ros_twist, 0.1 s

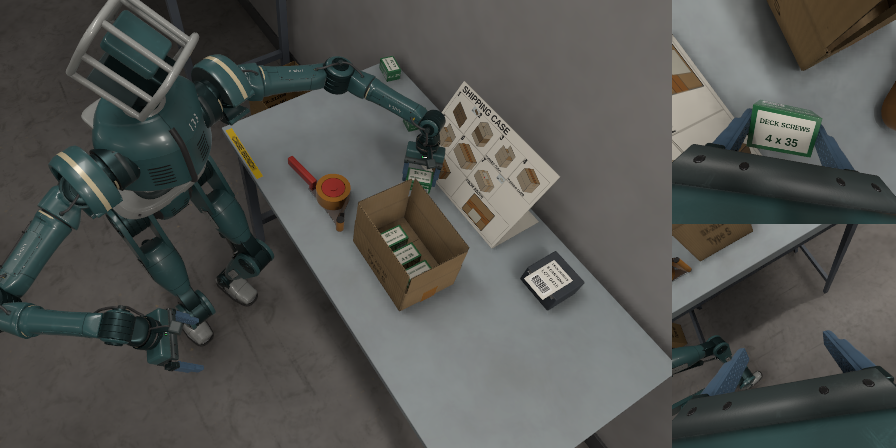R 459 -275 226, 33 47 -82, 82 -57 0, 104. L 506 542 95, 10 -17 -98, -87 -48 -1, 80. Base. Camera 965 -398 1443, -34 41 -85, 74 67 2

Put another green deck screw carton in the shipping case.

right_twist: {linear: {x: 0.000, y: 0.000, z: 0.000}, angular: {x: 0.00, y: 0.00, z: 0.00}}
right_gripper: {position: 0.104}
left_twist: {linear: {x: 0.008, y: -0.006, z: 0.045}, angular: {x: -0.01, y: 0.01, z: 0.09}}
left_gripper: {position: 0.070}
cmd_vel: {linear: {x: 0.000, y: 0.000}, angular: {z: 0.00}}
